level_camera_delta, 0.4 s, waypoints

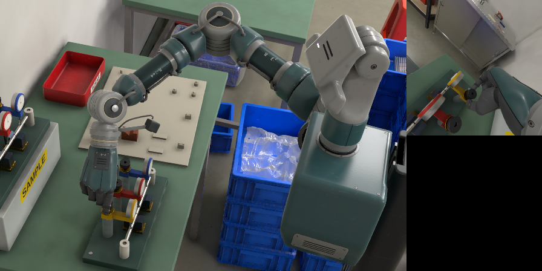R -115 1053 924, -1 100 1, -2 1 -100, 15, tips 15 26 124, 16 66 126, 7 45 62, -11 43 56, -22 41 51. Base. Camera 1183, 6 67 74, 100 -10 0

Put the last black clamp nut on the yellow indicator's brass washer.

R502501498500400498503t500499500i500501500r500500500l500500500 B500499500
